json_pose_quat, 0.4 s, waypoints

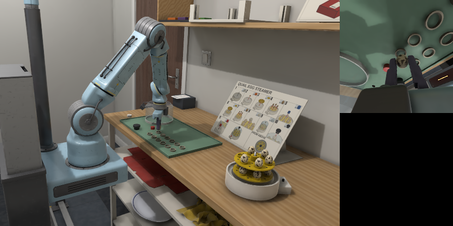R 462 134 46, 0 0 -100, -64 -77 0, 24. Base. Camera -208 -975 514, 53 80 -30, 84 -54 4
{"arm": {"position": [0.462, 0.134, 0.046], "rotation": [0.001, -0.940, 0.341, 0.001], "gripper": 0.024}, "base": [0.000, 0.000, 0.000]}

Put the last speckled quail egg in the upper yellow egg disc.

{"arm": {"position": [0.466, -0.005, 0.090], "rotation": [0.002, -0.944, 0.331, 0.001], "gripper": 0.022}}
